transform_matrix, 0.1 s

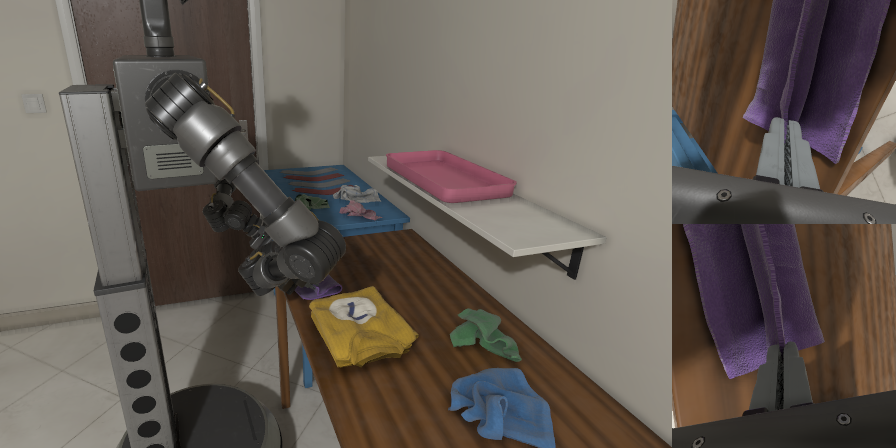R 384 -104 47, 68 30 -67, 70 4 72, 3. L 372 128 47, 71 -17 -68, -70 -4 -72, 3. Base. Camera 27 -1169 699, 35 86 -38, 93 -37 1
right matrix: -0.244 0.696 0.675 0.384 0.953 0.043 0.299 -0.104 0.179 0.717 -0.674 0.047; gripper: 0.003
left matrix: -0.099 -0.696 0.711 0.372 -0.984 -0.037 -0.173 0.128 0.147 -0.717 -0.682 0.047; gripper: 0.003
base: 0.000 0.000 0.000

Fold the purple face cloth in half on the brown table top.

right matrix: -0.242 0.696 0.677 0.384 0.954 0.042 0.298 -0.104 0.179 0.717 -0.673 0.045
left matrix: -0.098 -0.692 0.715 0.372 -0.984 -0.039 -0.173 0.130 0.147 -0.721 -0.677 0.044
